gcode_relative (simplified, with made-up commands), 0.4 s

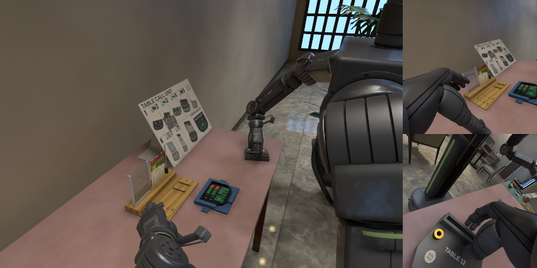R 357 -429 29, -3 6 -100, -39 92 7, 36, tips 13 15 104, 20 64 106, 5 64 105, -8 34 55, -17 33 50. L 379 195 182, 9 -61 -78, -86 35 -36, 81, tips 13 10 103, 18 -89 104, 3 -89 105, -11 -90 102, -24 -88 86. Base. Camera 121 520 630, 43 -77 -47, -88 -48 0

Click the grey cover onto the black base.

T1 G91 G1 X0.0 Y0.0 Z0.0 A0.0 B0.0 C0.0 S28.1
T1 M100 (thumb) 0.9 5.3 -0.5
T1 M100 (index) 0.0 -5.9 -1.0
T1 M100 (middle) 0.0 -5.2 -0.2
